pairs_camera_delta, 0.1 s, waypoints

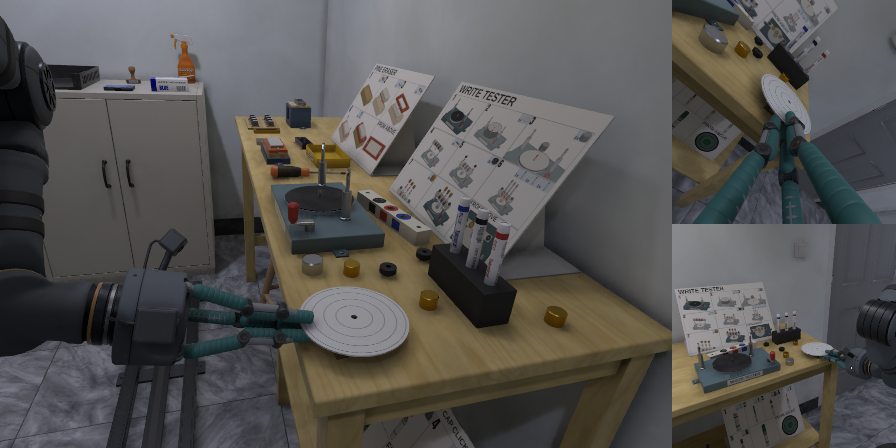R -43 124 502, 92 14 36, 27 -90 -35, 9. Base. Camera 348, 6 -91 -42

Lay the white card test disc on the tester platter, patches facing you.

position x=+0 y=-5 z=-2 rotation rx=+0.0 ry=-0.1 rz=+0.1 grip=-2 | base forward=+0 left=+0 turn_left=+0.0
